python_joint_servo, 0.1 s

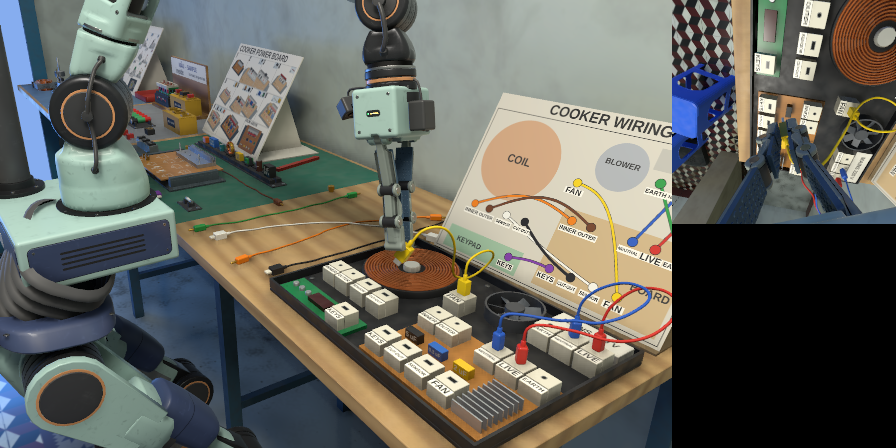R joints 23 20 -33 110 -2 44 16, 284 -405 953, -9 -24 -97, 92 34 -17, 11. Torso joints 303. Base. Camera -195 -942 1257, 53 76 -38, 82 -58 0
arm.servo_j([0.394, 0.353, -0.583, 1.925, -0.028, 0.776, 0.282])
arm.gripper.move(0.011)
torso.move(0.303)
base.move(0.000, 0.000, 0.000)

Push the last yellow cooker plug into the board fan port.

arm.servo_j([0.369, 0.343, -0.646, 1.988, -0.070, 0.608, 0.392])
arm.gripper.move(0.000)
